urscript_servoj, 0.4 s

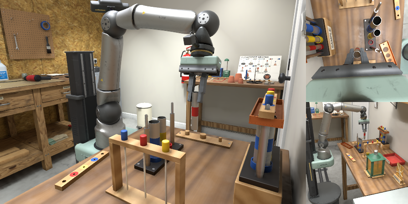R joints 24 9 25 93 -23 80 95, 490 -84 183, 0 -32 -95, -100 0 0, 19. Torso joints 347. Camera 691 -622 312, -53 81 -24, 84 54 -2
servoj([0.4122, 0.1507, 0.4353, 1.6284, -0.3937, 1.3959, 1.6625])
rq_move(211)
set_torso([0.347])

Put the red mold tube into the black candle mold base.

servoj([0.4790, -0.0148, 0.3798, 1.9154, -0.3395, 1.2273, 1.5851])
rq_move(254)
